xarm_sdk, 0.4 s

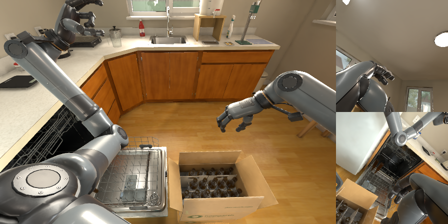R 532 -56 986, 5 1 -100, -29 96 0, 41, tips 17 18 124, 26 75 124, 6 76 124, -13 40 67. L 494 439 1324, 52 -86 0, -56 -33 -76, 84, tips 17 4 123, 28 -97 125, 6 -97 125, -13 -40 67. Base. Head 24 42. Camera 127 35 1371, 68 30 -67, 41 -91 0
right.set_servo_cartesian([532.1, -56.1, 985.6, -179.8, 2.7, -162.9])
right.set_gripper_position(361)
right.move_thumb(16.7, 18.3, 123.8)
right.move_index(26.1, 75.2, 124.3)
right.move_middle(5.6, 76.0, 124.3)
right.move_ring(-13.1, 40.0, 66.5)
left.set_servo_cartesian([493.7, 438.8, 1324.3, -90.4, -40.4, -148.7])
left.set_gripper_position(746)
left.move_thumb(16.9, 3.7, 123.3)
left.move_index(28.2, -97.2, 125.0)
left.move_middle(5.6, -97.0, 124.5)
left.move_ring(-13.1, -40.4, 67.2)
base.move(0.0, 0.0, 0.0)
head.move(24.0, 41.9)

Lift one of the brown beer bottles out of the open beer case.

right.set_servo_cartesian([531.9, -57.3, 985.8, -179.9, 2.6, -163.0])
right.set_gripper_position(362)
right.move_thumb(17.1, 18.6, 123.6)
right.move_index(26.0, 74.6, 124.4)
right.move_ring(-13.1, 39.5, 66.6)
left.set_servo_cartesian([457.3, 449.7, 1302.2, -64.4, -45.2, -196.7])
left.set_gripper_position(744)
left.move_index(28.1, -97.0, 124.6)
left.move_middle(5.6, -96.6, 124.5)
left.move_ring(-12.9, -39.9, 66.7)
head.move(23.9, 42.1)
